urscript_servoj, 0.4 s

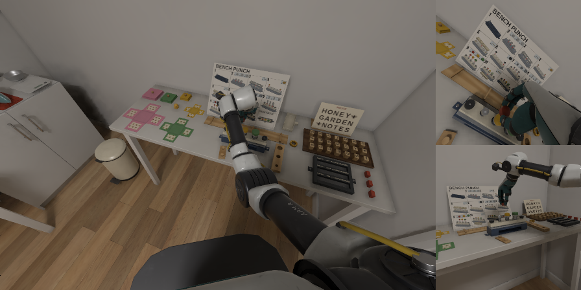R joints 43 -6 63 -25 -73 32, 658 -235 970, 3 -2 -100, 87 -49 3, 17, tips 15 29 124, 24 61 125, 7 60 125, -10 43 56, -22 42 51. Torso joints 419. Base. Camera 71 -15 1517, 63 -11 -77, -17 -99 0
servoj([0.7481, -0.0973, 1.1024, -0.4345, -1.2670, 0.5670])
rq_move(211)
set_thumb([0.015, 0.029, 0.124])
set_index([0.024, 0.061, 0.125])
set_middle([0.007, 0.060, 0.125])
set_ring([-0.010, 0.043, 0.056])
set_little([-0.022, 0.042, 0.051])
set_torso([0.419])
set_base([0.000, 0.000, 0.0000])

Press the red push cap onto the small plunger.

servoj([0.7674, -0.1305, 0.9036, -0.5034, -1.1082, 0.6771])
rq_move(249)
set_thumb([0.017, 0.048, 0.118])
set_index([0.022, 0.051, 0.122])
set_middle([0.006, 0.051, 0.121])
set_ring([-0.010, 0.044, 0.056])
set_little([-0.021, 0.041, 0.051])
